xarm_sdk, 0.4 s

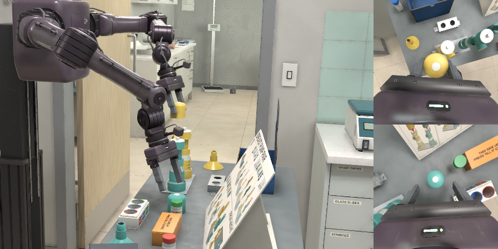R 515 -252 948, 35 -14 -93, -35 -94 0, 86. L 463 114 1103, 35 -13 -93, -34 -94 0, 55. Base. Camera 809 -1736 1471, -16 96 -22, 98 17 3
right.set_servo_cartesian([514.6, -252.0, 947.8, 179.7, -22.0, -20.5])
right.set_gripper_position(668)
left.set_servo_cartesian([462.8, 114.2, 1102.7, -180.0, -22.0, -20.0])
left.set_gripper_position(421)
base.move(0.0, 0.0, 0.0)

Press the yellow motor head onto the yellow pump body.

right.set_servo_cartesian([514.7, -252.3, 947.9, 179.7, -22.0, -20.5])
left.set_servo_cartesian([464.1, 100.5, 1104.7, -180.0, -21.8, -21.1])
left.set_gripper_position(359)
